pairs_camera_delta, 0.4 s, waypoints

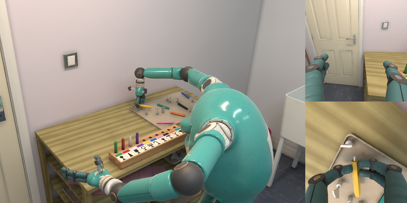R -85 32 2057, -4 90 44, 29 -42 86, 10, tips 0 -15 129, 12 12 130, -12 12 130. L -277 248 1218, -72 -28 64, 70 -25 68, 126, tips 0 75 145, 12 -74 147, -12 -74 147. Base. Camera 977, 3 -89 -45

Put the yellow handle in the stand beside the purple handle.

R: position x=+4 y=-34 z=-50 rotation rx=-3.9 ry=-11.1 rz=-1.1 grip=-10 thumb thumb_x=+0 thumb_y=+13 thumb_z=-8 index index_x=+0 index_y=-11 index_z=-6 middle middle_x=+0 middle_y=-10 middle_z=-5 | L: position x=+0 y=+0 z=+0 | base forward=+0 left=+0 turn_left=+0.0
